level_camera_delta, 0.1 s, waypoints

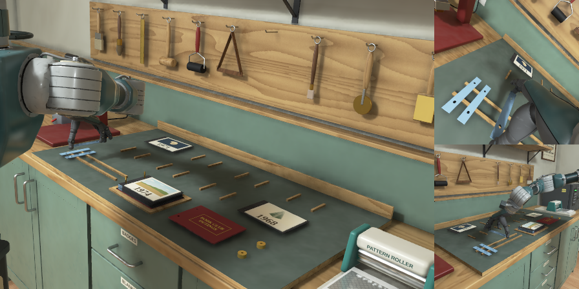R -419 521 1533, 2 100 2, 64 -3 76, 96, tips 16 -12 122, 24 127 113, 4 114 125, -15 127 113, -28 76 109. Base. Camera 612, 2 31 95, 100 -6 0

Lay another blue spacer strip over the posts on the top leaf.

R597490409500499500500t501505501i500500500m500494501r500500500l500500500 B500501500
